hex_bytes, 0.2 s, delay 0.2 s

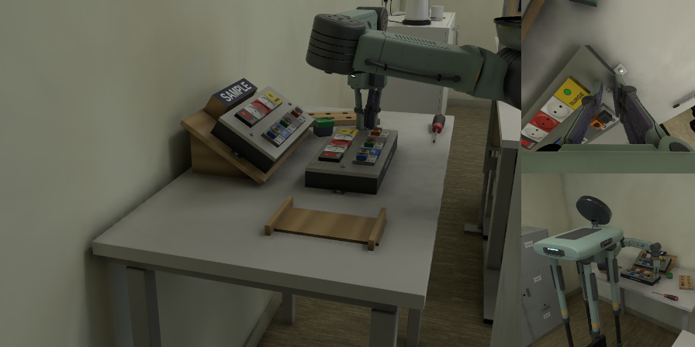R 255 400 1429, 0 100 0, 89 1 45, 18. Base. Camera 464, -1 35 94, 100 1 0

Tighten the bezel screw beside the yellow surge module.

7FB7DC7FD8007FD25DDA7800800800
